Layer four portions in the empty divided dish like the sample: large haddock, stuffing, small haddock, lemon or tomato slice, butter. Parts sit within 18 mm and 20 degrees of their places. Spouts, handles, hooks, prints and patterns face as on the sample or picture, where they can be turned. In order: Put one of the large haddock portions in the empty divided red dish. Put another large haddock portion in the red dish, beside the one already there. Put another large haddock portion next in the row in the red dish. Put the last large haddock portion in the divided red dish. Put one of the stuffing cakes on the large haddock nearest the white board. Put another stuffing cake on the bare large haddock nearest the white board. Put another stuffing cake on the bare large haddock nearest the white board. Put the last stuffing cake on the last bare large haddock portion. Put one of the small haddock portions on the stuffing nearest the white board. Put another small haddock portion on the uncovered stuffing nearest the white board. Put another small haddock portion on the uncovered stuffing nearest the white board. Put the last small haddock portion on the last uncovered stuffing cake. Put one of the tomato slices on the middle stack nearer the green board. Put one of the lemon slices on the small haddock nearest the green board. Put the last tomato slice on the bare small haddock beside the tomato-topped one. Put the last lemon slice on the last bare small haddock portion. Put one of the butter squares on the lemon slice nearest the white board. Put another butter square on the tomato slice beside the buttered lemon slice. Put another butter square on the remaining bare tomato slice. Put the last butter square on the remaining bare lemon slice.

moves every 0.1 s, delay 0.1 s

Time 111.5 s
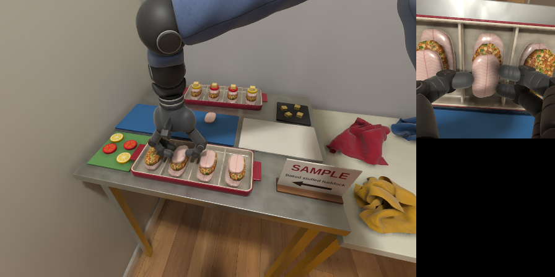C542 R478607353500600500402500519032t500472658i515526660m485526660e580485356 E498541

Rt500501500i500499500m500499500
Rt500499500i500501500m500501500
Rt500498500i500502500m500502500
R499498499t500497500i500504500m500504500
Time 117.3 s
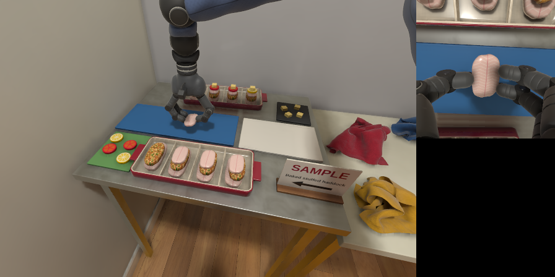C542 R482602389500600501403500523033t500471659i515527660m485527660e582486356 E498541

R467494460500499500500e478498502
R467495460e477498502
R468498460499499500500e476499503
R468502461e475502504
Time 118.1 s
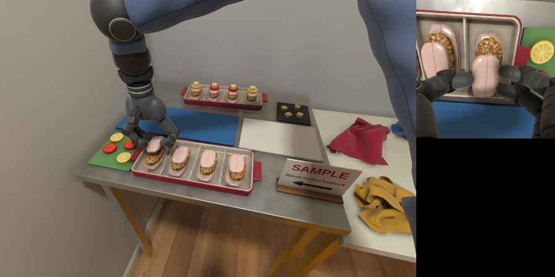C542 R458604359501600501402501521033t500471659i515527660m485527660e562484357 E498541

R498506498
hold
hold
hold
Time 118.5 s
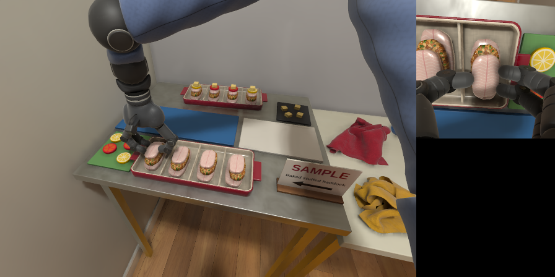C542 R457607357501600500402500520033t500471659i515527660m485527660e560486359 E498541

R499500499t500502499i500498500m500498499
Rt500499500i500499500m500499500
Rt500498500i500502500m500502500
Rt500497500i500503500m500503500
R500498499t500496500i500505500m500505500
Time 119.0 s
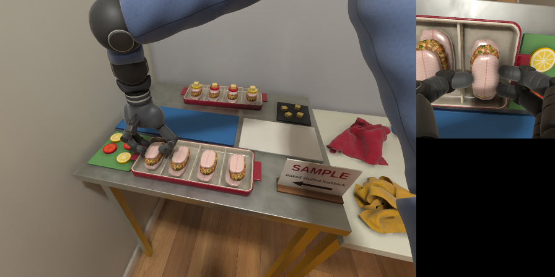C542 R457608357500600500402500520034t500470659i515527660m485527660e560487359 E498541

R500497499
R499492499
R496488499
R487485501
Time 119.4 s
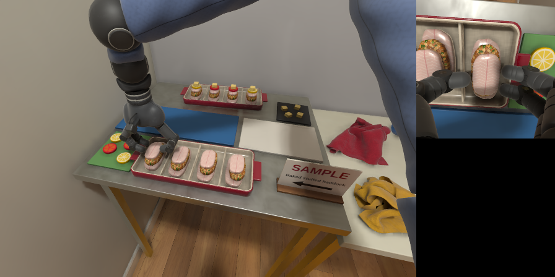C542 R457606357500600500402500520042t500467659i515531660m485532660e561486358 E498541

R475485504500498500500e481493496
R464490507500492500500e469494496
R458498509500485500500e460498497
R455504509500477500500e457501497
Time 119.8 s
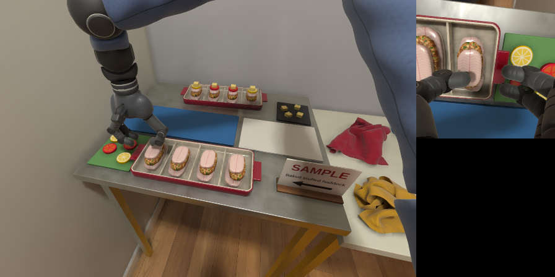C542 R447601359500600500401500515043t500466659i515532660m485532660e552483357 E498541

R455506509500470501500e456501495
R456508509500465501500e456500492
R458509508501463501500e456500490
R463512507501464501500e460502491
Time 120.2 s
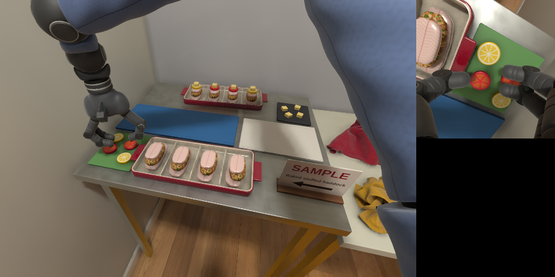C542 R429604364500600499404500473043t500466659i515532660m485532660e533482353 E498541

R469513506501467501500e467503492
R481513504501473501500e478504495
R492511501500481501500e489503498
R498506500500490501500e497502501
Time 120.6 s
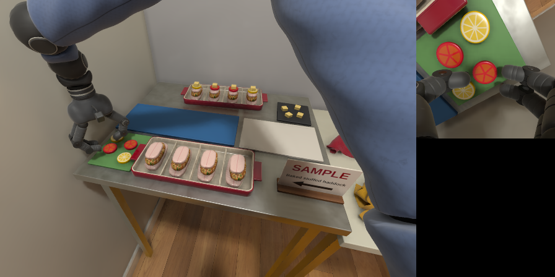C542 R416609366501600500427500431043t500466659i515532660m485532660e518483349 E498541

hold
hold
hold
R499504499
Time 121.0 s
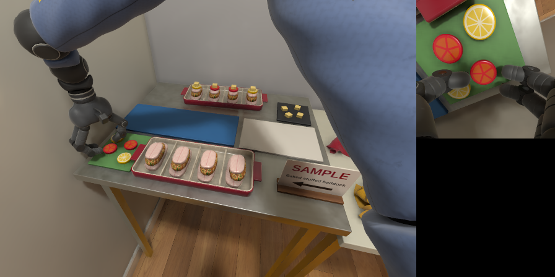C542 R415612367500600500434500425043t500466659i515532660m485532660e517483349 E498541

R499508499
R499509499
R499507499
R498504497
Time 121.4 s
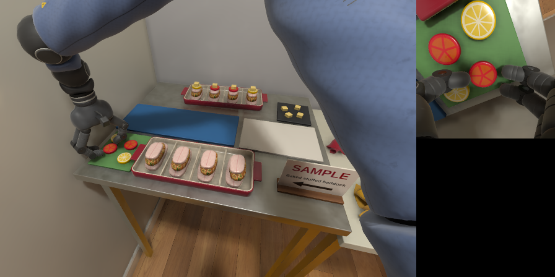C542 R415614367500600500433500425043t500466659i515532660m485532660e517485350 E498541

R497501495501499500500
R496499494502499499500
R496499495502500498500
R497499496
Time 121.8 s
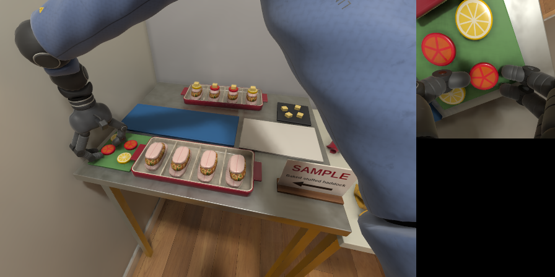C542 R414616365500600501434501425043t500466659i515532660m485532660e515485350 E498541

R499499498
hold
hold
R501499500501500500500t500507500i500496500m500496500
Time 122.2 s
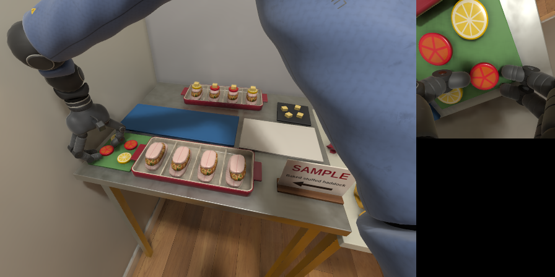C542 R413616365502600502434503425043t500466659i515532660m485532660e513485349 E498541

R501498500i500495500m500495500
R501498500i500495500m500495500
Rt500498500i500499500m500501500
Rt500499499m500500499
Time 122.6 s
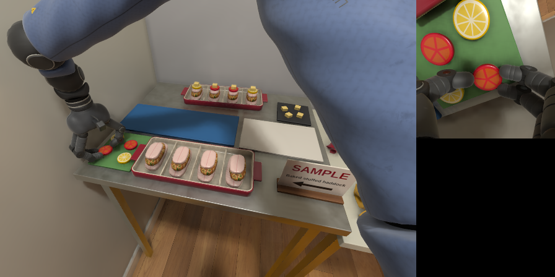C542 R414616365502600503434503425033t500472659i515528660m485528660e513485349 E498541

Rt500500499
Rt500502499i500499499m500498499
Rm500499500
hold
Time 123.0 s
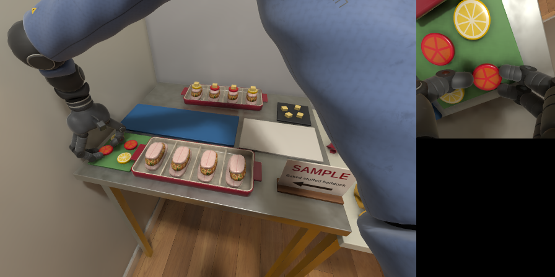C542 R414616365502600503434503425034t500471658i515528660m485528659e514485349 E498541

Rm500499500
hold
Ri500499500
hold
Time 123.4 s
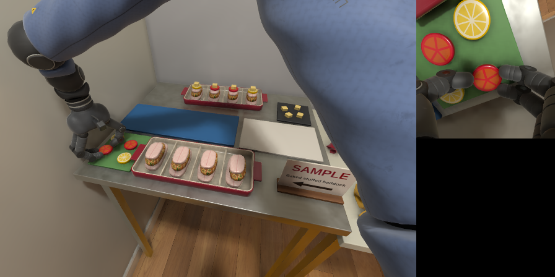C542 R414616365502600503434503425034t500472658i515528660m485528659e513485349 E498541

R500501499
R500503499
hold
Rm500499500
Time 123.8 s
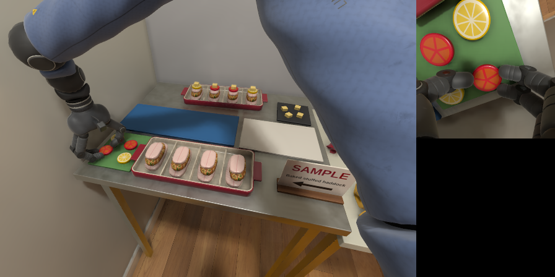C542 R414616365502600503434503425033t500472658i515527660m485528659e513485349 E498541

hold
hold
R500496499
R501492499
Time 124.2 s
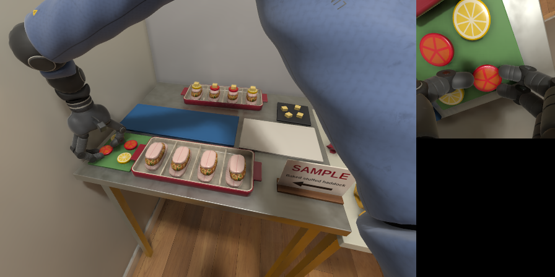C542 R414617365502600503434503425033t500472658i515527660m485527659e513485349 E498541

R505483498
R513475496i500499500
R530474493500499500500e530480497
R545478490499498500500e544479499
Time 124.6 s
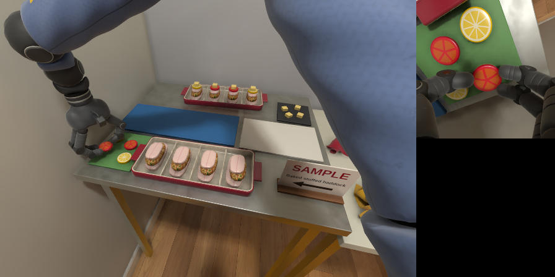C542 R416610365502600503434503425033t500472658i515527660m485528660e517481348 E498541

R554483489499497500500e552483502
R556487489499497500500t500501500e554487503
R556490489499496500500e554488501
R555491488498495500500e554489498
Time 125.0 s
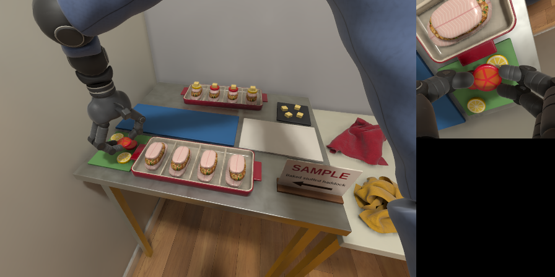C542 R437603361501600503437503423033t500472658i515527660m485528660e538473348 E498541

R555492488498495500500
R555492489499495499500
R553495489499496499500e550495494
R549500489499496499500e547498494
